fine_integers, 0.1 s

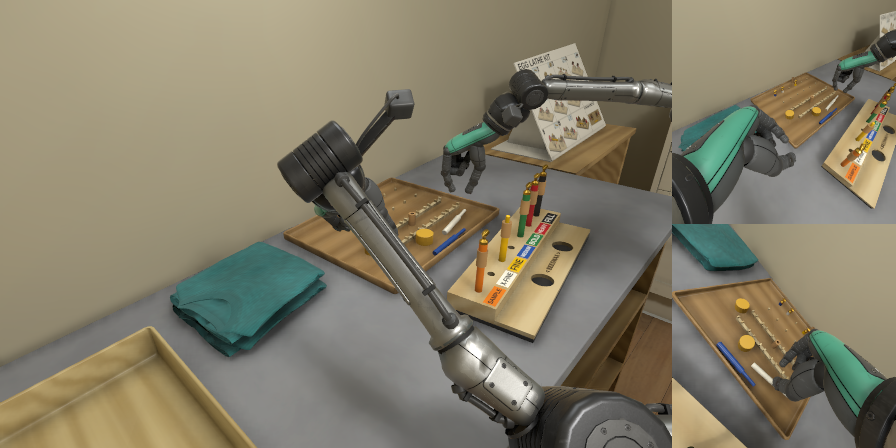R 701 0 107, -2 4 -100, 91 41 -1, 9, tips 15 30 124, 15 63 125, 7 44 74, -10 40 64, -22 39 59. L 612 337 193, -20 -53 -82, -94 34 0, 8, tips 15 -30 125, 15 -63 126, 6 -43 74, -10 -40 66, -21 -40 59. Base. Camera 256 735 489, 66 -57 -48, -68 -73 -7
70054,15,10737,-16832,-26058,-297,857,1466,3008,12442,1522,6331,12545,659,4399,7398,-1011,4012,6416,-2150,3870,5868,61215,33685,19347,14945,-21347,4660,809,1513,-3021,12456,1529,-6332,12560,581,-4330,7410,-963,-4022,6635,-2093,-3959,5933,0,0,0

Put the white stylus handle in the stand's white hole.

70598,-548,9349,-17106,-24521,-1448,1135,1472,2851,12441,1483,6520,12545,655,4398,7428,-1012,4014,6583,-2145,3932,5973,61202,33674,19358,14944,-21348,4658,794,1530,-2966,12455,1511,-6336,12557,567,-4315,7403,-965,-4020,6564,-2071,-3956,5943,-8,-3,-3
